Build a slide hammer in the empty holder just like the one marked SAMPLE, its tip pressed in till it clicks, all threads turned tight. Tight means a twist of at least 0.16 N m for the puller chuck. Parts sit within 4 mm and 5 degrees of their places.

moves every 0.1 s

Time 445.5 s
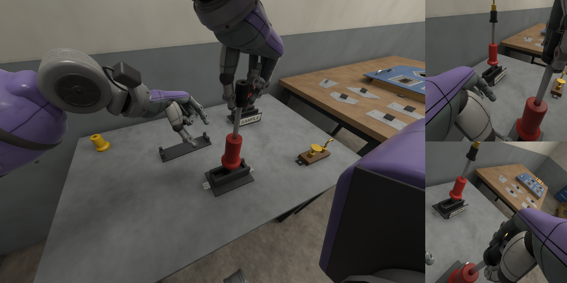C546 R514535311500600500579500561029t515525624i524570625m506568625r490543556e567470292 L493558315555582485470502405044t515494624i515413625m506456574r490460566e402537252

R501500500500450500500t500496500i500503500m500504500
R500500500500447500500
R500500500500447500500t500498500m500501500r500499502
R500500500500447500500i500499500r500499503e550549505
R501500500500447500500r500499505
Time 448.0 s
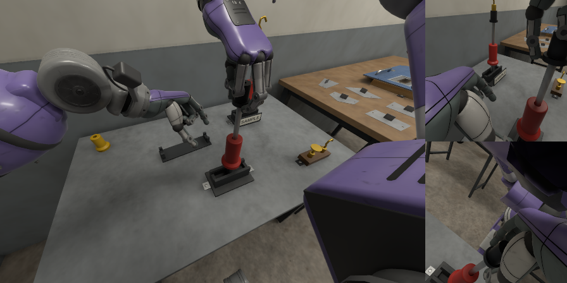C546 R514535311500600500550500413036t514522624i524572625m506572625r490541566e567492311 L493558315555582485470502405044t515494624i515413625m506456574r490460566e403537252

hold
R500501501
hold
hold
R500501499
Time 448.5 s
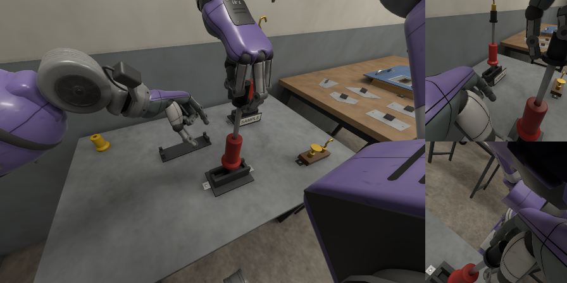C546 R514535311500600499552500414036t514522624i524572625m506572625r490541566e566492312 L493558315555582485470502405044t515494624i515413625m506456574r490460566e402537252

R499501499
hold
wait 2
Rt501503500i500495500m501496500
Rt501504500
Ri500495500m500495500
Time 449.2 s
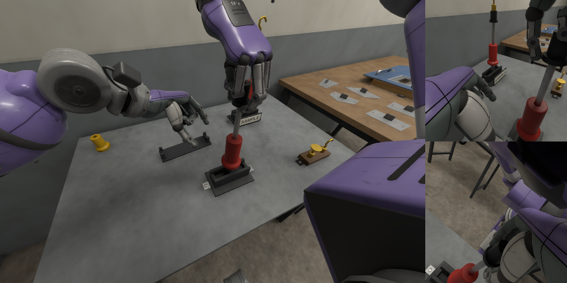C546 R514535311500600500552500414031t515524624i524569625m507569625r490541566e566492312 L493558315555582485470502405044t515494624i515413625m506456574r490460566e402537252

Rt500503501i500495500m500495500
Rt500500501i500499500m500495500
Rt500498500m500495500
Rt500505499i499497499m500499499
Rt501516496i499491498m499495498r500500497
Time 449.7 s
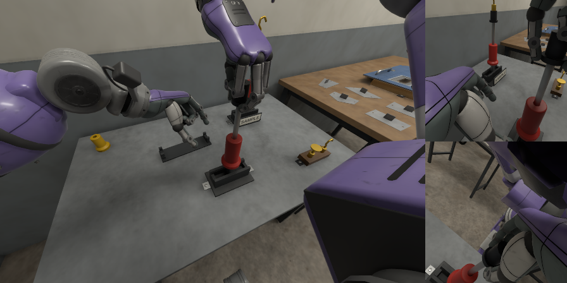C546 R514535311500600500552500414027t515524624i524567625m506565625r490541566e566492312 L493558315555582485470502405044t515494624i515413625m506456574r490460566e402537252

Rt502521494i499489497m499494497
Rt502519495m500492497r500500497
R500500500500508500500t502519495i498489497r500500497
R501500500501528500500t502519495i498488497m500491497r500500497
R501500500501545500500t503520494
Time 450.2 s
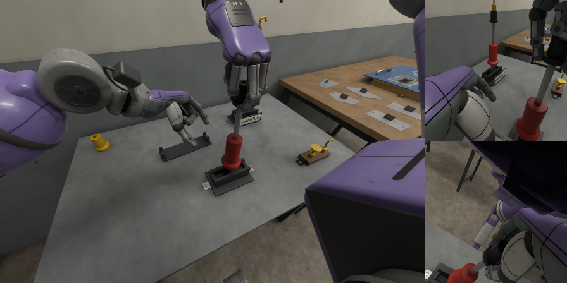C546 R514535311500600500536500407024t514527624i524566625m507565625r490541562e569492311 L493558315555582485470502405044t515494624i515413625m506456574r490460566e403537252

R501500500500552500500t504522493i498487496m499490496r500500497
R501500501499555500500t505525492i498486496m499489496
R501500501500554500500t505527491i498485495m499488495r500501497
R501500500500554500500
R501500499500554501500t506527491r500501498
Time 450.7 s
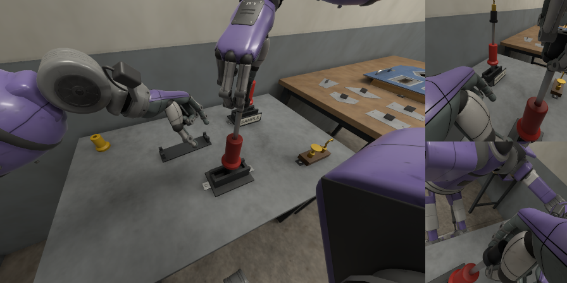C546 R514535311501600500445501416023t513527624i524566625m505564625r490541558e589496303 L493558315555582485470502405044t515494624i515413625m506456574r490460566e403537252

R501500500500555501500
R500500500500554500500
R500500499500554500500i497485495r500501499
R500500499500555500500
R500500499501555500500
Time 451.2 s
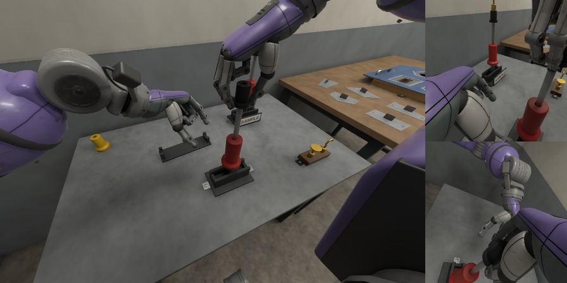C546 R514535311501600499400501507023t514526624i524566625m505563625r490543556e605505291 L493558315555582485470502405044t515494624i515413625m506456574r490460566e402537252

R499500499501554500500
R499500499501555500500
R499500499500554500500
R499500499501554500500
R499500499501554500500
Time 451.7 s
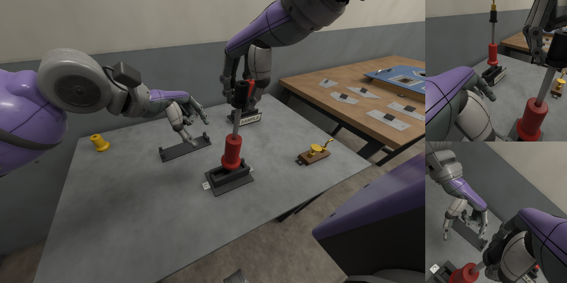C546 R514535311500600499450500586023t514526624i524566625m505563625r490543556e604491283 L493558315555582485470502405044t515494624i515413625m506456574r490460566e402537252

R499500500501554500500
R499500500501554499500e447446490
R499500500500555499500e445465511
R499500500500554500500e447483527
R499500500500554500500e449495534
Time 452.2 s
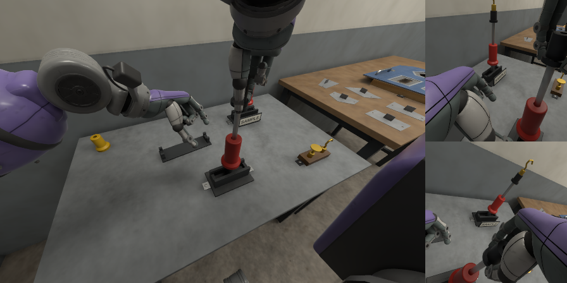C546 R514535311499600500542501591023t514526624i524566625m505563625r490543556e579469282 L493558315555582485470502405044t515494624i515413625m506456574r490460566e402537252

R499500499500553499500e453499529
R499500499500547499500t506528490m501490496e461503524
R498500500500526499500
R499500500500509499500
hold
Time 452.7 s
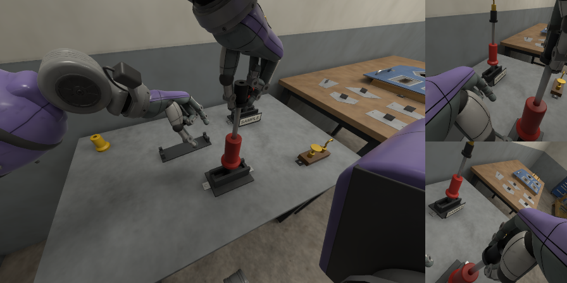C546 R514535311500600500582500557023t515527624i524567625m507564625r490543556e565469292 L493558315555582485470502405044t515494624i515413625m506456574r490460566e402537252

hold
hold
R499500500500499500500t503516495i498490497m499493497
R499500500500498500500t500503500i500498500m500499500
R499500500500497500500t500499500i500501500m500501500
R499500500500494500500t500498500i500501500m501501500
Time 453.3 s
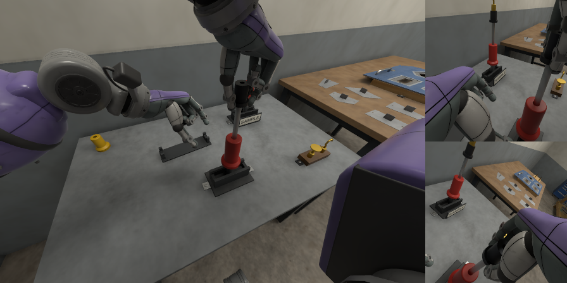C546 R514535311500600500581500559027t515526624i524569626m506566625r490543556e565469292 L493558315555582485470502405044t515494624i515413625m506456574r490460566e402537252

R498500499500479500500t500498500i500501500m500501500e514508503
R499500499500463500500t500497500i500501500m500502500
R500500500500454500500t500495500i499504500m500506500r500499503
R500500500500453500500t500496500i499503499m500507500r500498506
R499500500500453500500t500498500m500507500r500497507e543534506
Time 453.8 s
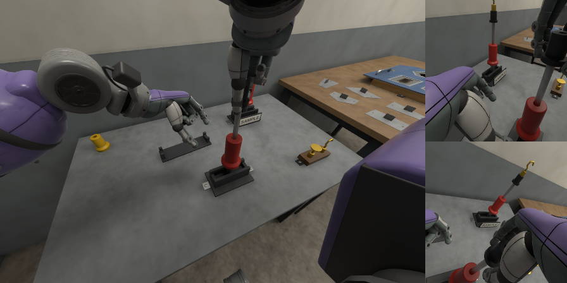C546 R514535311500600500533500594036t515521624i524574626m506572625r490542559e580477293 L493558315555582485470502405044t515494624i515413625m506456574r490460566e402537252

R499500500500453500500i500499499m500502499r500499506
R500500500500453500500m500499500r500500504
R500500499500454500500i500498500r500500503
R500500499500454500500
R500500500500456500500
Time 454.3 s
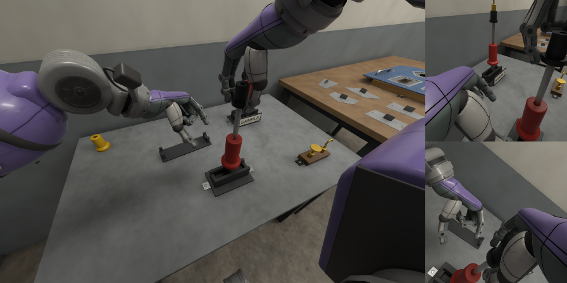C546 R513535311500600500445500583036t515521624i524572625m506573625r490540566e600499294 L493558315555582485470502405044t515494624i515413625m506456574r490460566e402537252

R501500501501472500500
hold
hold
hold
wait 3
R501500500
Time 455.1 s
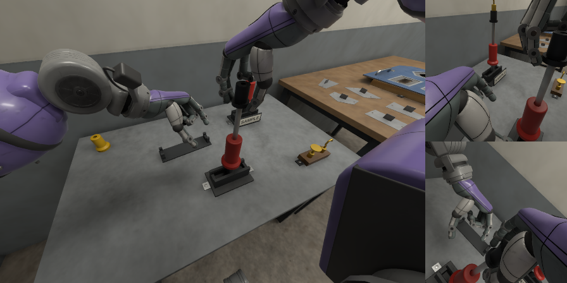C546 R514535311500600500432500573036t515521624i524572625m506572625r490540566e604506293 L493558315555582485470502405044t515494624i515413625m506456574r490460566e402537252

hold
hold
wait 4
Rt500504500i500496500m500495500
hold
Rt500504500i500496500m500495500
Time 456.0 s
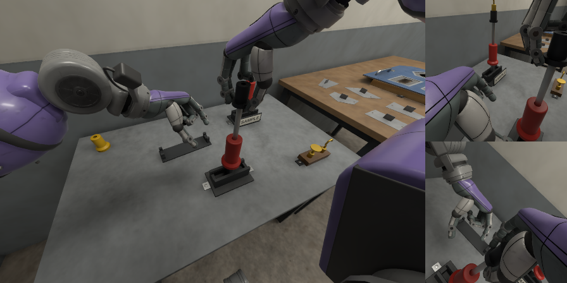C546 R514535311500600500432500573030t515524624i524568625m506569626r490540566e604506293 L493558315555582485470502405044t515494624i515413625m506456574r490460566e402537252

Rt500504500i500496500m500500499
Rt500499500i500496500
Rt499500500i500501500m500499500
Rt501515496i499494498m500490497r500500499
Rt502528491i498488496m499485495r500500497
R501500501500509500500t502520494i499491497m499489496
R500500500499525500500t502522493i499490497m499488496r500500497e489481503
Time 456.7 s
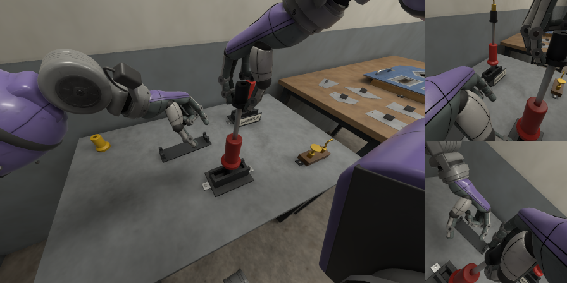C546 R514536311500600500435500576026t515527624i524567625m506568625r490540563e604505293 L493558315555582485470502405044t515494624i515413625m506456574r490460566e402537252

R500500500500538500500t503525491i498487496m500487495r500500497
R499500500500543500500t503527490i498486496m500486494
R499499501500543500500t503528490i498485496m500485494r500500497e465456502
R499499501500543500500t504529490m500484494r500501497
R500500501500543500500t506531488i497484495m499483493
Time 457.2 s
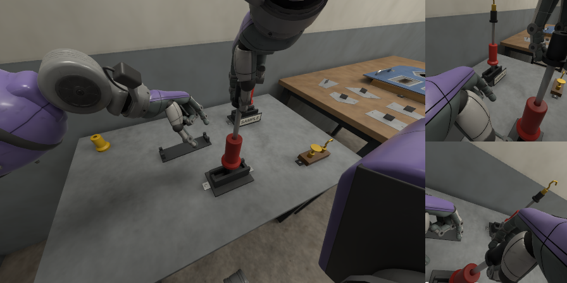C546 R514536311500600500502500600024t511527624i525565625m507567625r490540559e589485294 L493558315555582485470502405044t515494624i515413625m506456574r490460566e402537252

R500500500500544500500t509535485i497484494m499481492r500501498
R501500500500535500500t512539483i496482494m498479491r500501498e467478499
R501500501500519499500m499479491
Rt516538483r500501499
Rt517539482i497484494r500501499
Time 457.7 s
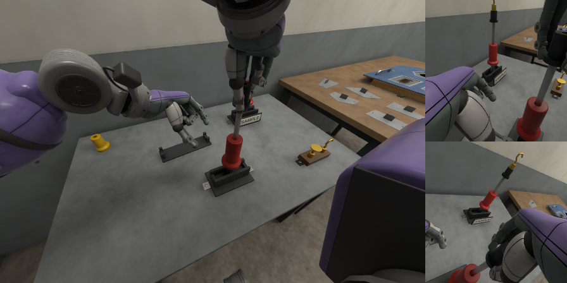C546 R514535311500600500547500588023t507527623i524563625m507567625r490542556e576475294 L493558315555582485470502405044t515494624i515413625m506456574r490460566e402537252

hold
R500500500500500500500t510521494i498491497m499489496
R500500500500499501500t499500500i499500500m500499500r500499501
R501500500500498500500t499499500i500501500m500501500
R501500500500498500500t500499500i500502500m500501500
R500500500500486500500t500499500i500502500m500502500
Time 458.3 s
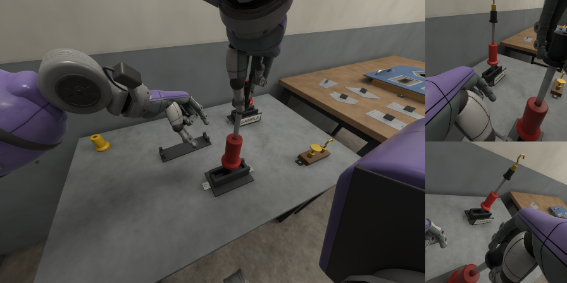C546 R514535311500600500545499589027t506525624i524565625m507568625r490542557e576476294 L493558315555582485470502405044t515494624i515413625m506456574r490460566e402537252

R500500499499466500500t500498500i500502500m500503500
R501500499499450500500t503495500i499506500m500506500r500499503
R501500499500445501500t506496501i499507500m500506500r500499505e552553503
R501500499500444501500t507498501m500503500r500499506
R501500500500445500500i500501500m500499500r500500506
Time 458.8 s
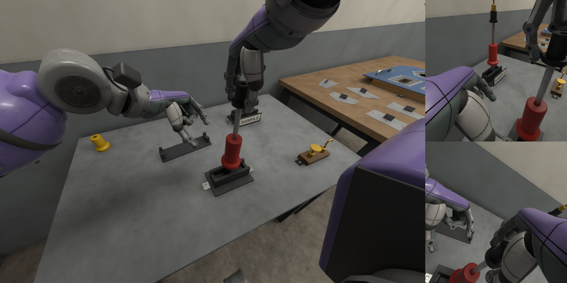C546 R514535311500600500476500597038t510521624i523573625m506575625r490541560e598496294 L493558315555582485470502405044t515494624i515413625m506456574r490460566e402537252

R500500500501456500500t503501500m500497500r500500504
R500500500501477500500r500500503
Rm500499500
R500500500t501500500
hold
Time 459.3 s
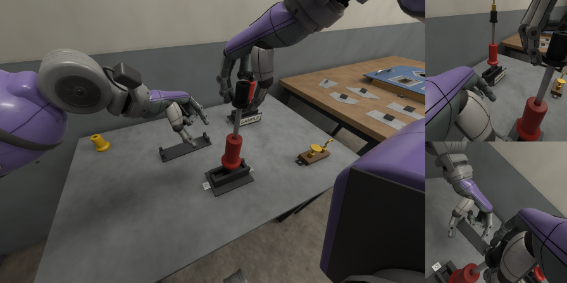C546 R514535311500600500432500573036t514521624i524572625m506572625r490540566e604506293 L493558315555582485470502405044t515494624i515413625m506456574r490460566e402537252

Rt501495500i500505500m500505500
hold
hold
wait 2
R500499500
R500492500
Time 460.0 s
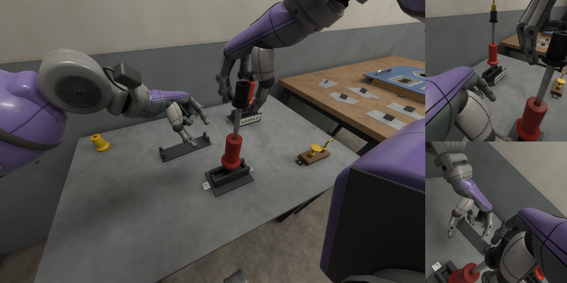C546 R514535311500600500432500573046t515517624i524577625m506577625r490540566e604506293 L493558315555582485470502405044t515494624i515413625m506456574r490460566e402537252

R500478500
R500468500
R500464500e493485499
R500472500
R500486500
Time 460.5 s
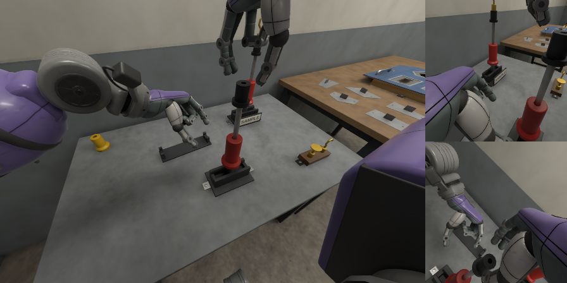C546 R514522311500600500432500573046t515517624i524577625m506577625r490540566e602500293 L493558315555582485470502405044t515494624i515413625m506456574r490460566e402537252

hold
hold
hold
R510506503 L489500494
R522512507 L476500487
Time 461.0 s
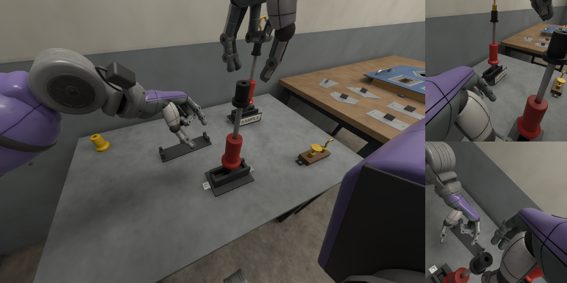C546 R517522312500600500432500573046t515517624i524577625m506577625r490540566e602500292 L490558314555582485470502404044t515494624i515413625m506456574r490460566e402537251

R535518510500499500500 L463500480
R543521512 L456500475e474501458
R548524513500498500500 L450499472e474499452
R547523513 L451499473e478500452
R548524514 L449500472e482501451
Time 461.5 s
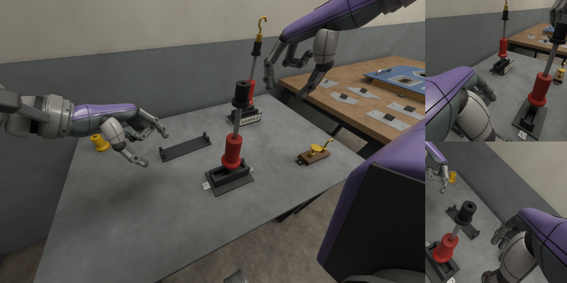C546 R539533318499600500430499572046t515517624i524577625m506577625r490540566e613527286 L466558301555582486471503404044t515494624i515413625m506456574r490460566e389538229

R548524514500499499500 L449500472
R548524514 L450499472
R548524514500498499500 L449499472
R547523514e500534480 L450499473
R548523514500499499500e500527480 L449500473
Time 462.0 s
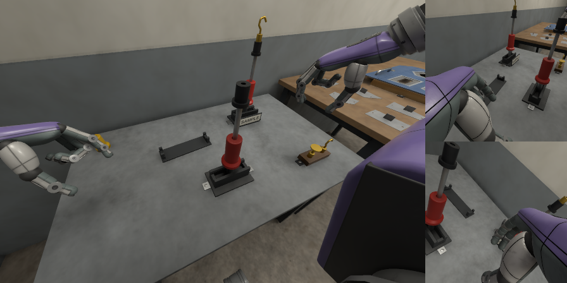C546 R562544324499600500428499570046t515517624i524577625m506577625r490540566e615552276 L442558288555582485471503404044t515494624i515413625m506456574r490460566e384539204

R548523514500499499500e503519477 L451500473
R548523514e505510476 L451500473
R548523514500499499500e506505477 L450499473
R548524514e503505483 L449499472
R545525513501499499500 L450499473
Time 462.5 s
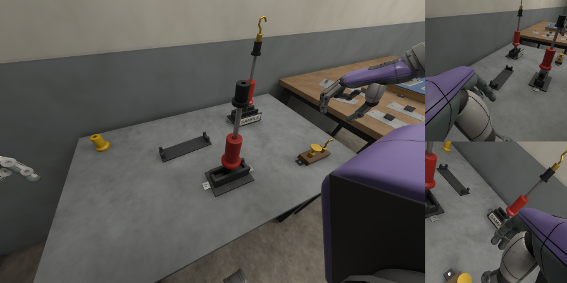C546 R589558332499600500427500568046t515517624i524577625m506577625r490540566e617559265 L414557272556582485471503404044t515494624i515413625m506456574r490460566e385535186

R543527513501499499500 L451500474500500501500
R534532510500499499500 L459501477
R523535507 L470500483
R511532504 L484500492
R504527502
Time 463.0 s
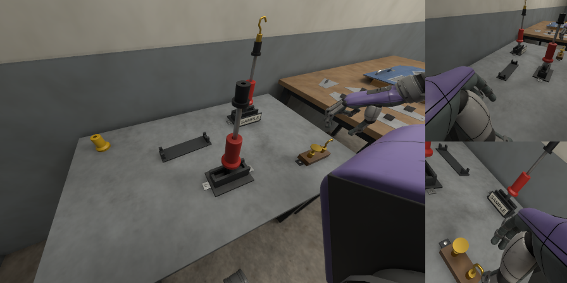C546 R602574336500600500426500567046t515517624i524577625m506577625r490540566e615564261 L398557264555582486471503404044t515494624i515413625m506456574r490460566e386533180

R500515500 L499500500
R500505500 L500500500
hold
hold
hold
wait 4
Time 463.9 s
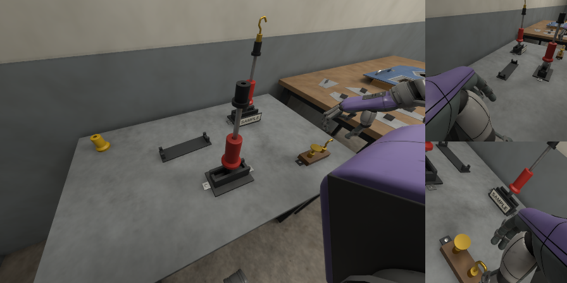C546 R602577336500600500426500567046t515517624i524577625m506577625r490540566e615565259 L398557264555582485470503405044t515494624i515413625m506456574r490460566e386533180

R500511500
R500523500
R500529499
R500529499
R500528499
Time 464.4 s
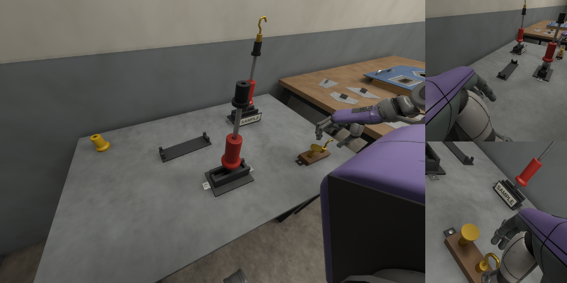C546 R602589335500600500426500567046t515517624i524577625m506577625r490540566e613569256 L398557264555582485470503405044t515494624i515413625m506456574r490460566e386533180

R500528499
R500523500
R500516500
R500508500
hold
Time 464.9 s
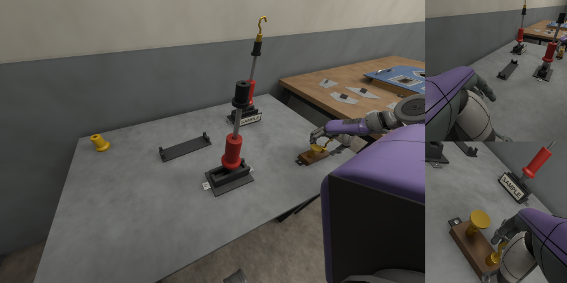C546 R602597335500600500426500567046t515517624i524577625m506577625r490540566e611573253 L398557264555582485470503405044t515494624i515413625m506456574r490460566e386533180

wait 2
Rt500506500i500496500m500495500
hold
Rt500506500i500496500m500495500
Rt500504500i500496500m500495500
Rt500504500i500496500m500495500
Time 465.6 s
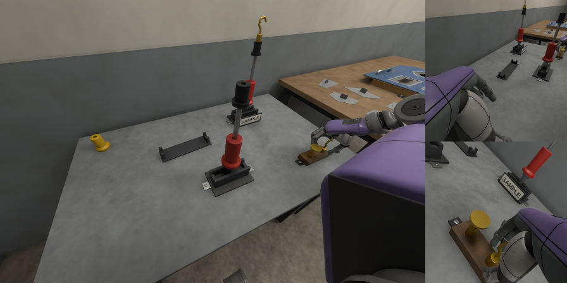C546 R602597335500600500426500567034t515523624i524573625m506571625r490540566e611573253 L398557264555582485470503405044t515494624i515413625m506456574r490460566e386533180

Ri500496500m500495500
Rt500504500i500496500m500495500
Rt500504500i500496500m500495500
Rt500504500i500496500m500495500
Rt500504500i500496500m500495500
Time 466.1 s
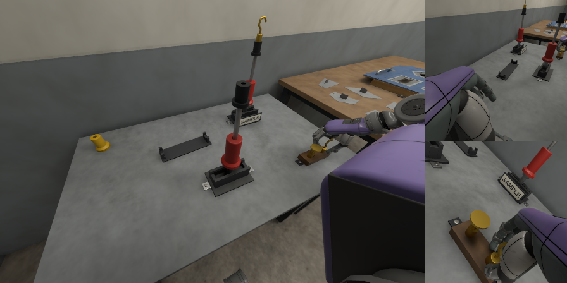C546 R602597335500600500426500567022t515528624i524566625m506564625r490540566e611573253 L398557264555582485470503405044t515494624i515413625m506456574r490460566e386533180

Rt500504500i500496500m500495500
Rt499504500i500496500m500495500
Rt499504500i500496500m500495500
Rt499500500i500496501m500499500
Ri500496500m500500499
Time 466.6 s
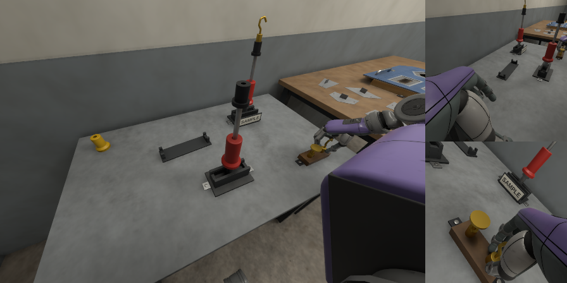C546 R602597335500600500426500567014t515531625i524561625m507559626r490540566e611573253 L398557264555582485470503405044t515494624i515413625m506456574r490460566e386533180

Ri500495500
Ri500493499
Rt500502500i500498500
Rt501510498i499498499m500496499r500500499
Rt502516496i498496498m499494498r500500497
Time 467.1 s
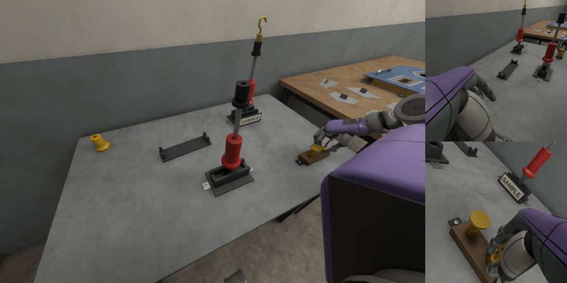C546 R602597335500600500426500567013t514530625i524557626m507559625r490540566e611573253 L398557264555582485470503405044t515494624i515413625m506456574r490460566e386533180

Rt503519494i498493497m499492497
Rt502513495i499493497m499494497r500500497
R500496500t501513496r500500497
R500489500t501512496m500494497
R500479500r500500497
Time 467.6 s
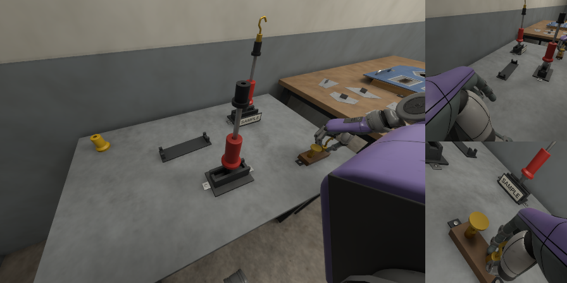C546 R602595335500600500426500567010t515533624i524557625m506558625r490540561e612572254 L398557264555582485470503405044t515494624i515413625m506456574r490460566e386533180

R499470500500499500500
R493462498r500501497
R483457496
R475454493
R470453492t501514496r500501498
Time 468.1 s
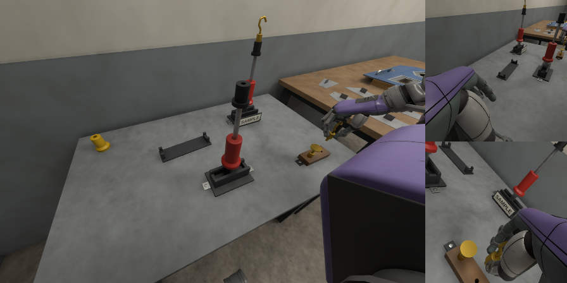C546 R596576334500600500426500567010t515533624i524557625m506558625r490541558e614567258 L398557264555582485470503405044t515494624i515413625m506456574r490460566e386533180

R469454491t501515495i498492497m500493497
R469454491t501517495m500492497
R470455492t501518494i498491497m500492496r500501499
R468454492500500501500
R468453492t501515495i498492497m499493497
